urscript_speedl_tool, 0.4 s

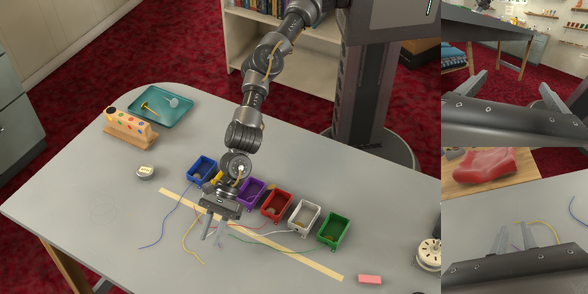R -127 1154 735, -39 61 -69, -87 0 50, 28. L 674 1318 1088, -99 13 7, 7 3 100, 110. Camera 2062, -6 73 68, 100 8 0

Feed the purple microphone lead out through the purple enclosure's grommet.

speedl(in_tool([-0.055, -0.008, -0.124, -0.05, -0.56, 0.07]), a=5) # right
rq_move(199) # right
speedl(in_tool([0.000, 0.000, 0.000, 0.00, 0.00, 0.00]), a=5) # left
rq_move(0) # left
